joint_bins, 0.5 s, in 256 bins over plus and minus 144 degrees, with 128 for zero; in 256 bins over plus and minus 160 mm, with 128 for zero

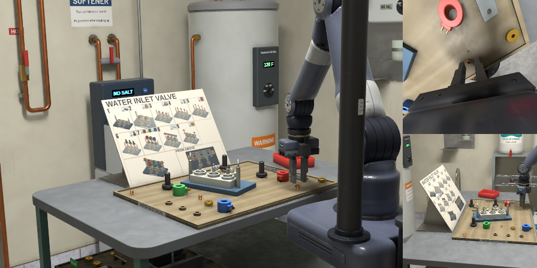R joints 5 30 112 0 37 1, 398 -28 40, 0 0 -100, -9 -100 0, 23. Torso joints 544. Base. Camera -988 910 501, 90 -40 -19, -41 -91 -2

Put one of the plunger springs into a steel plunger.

128 130 128 128 126 128 53 128 128 128 128
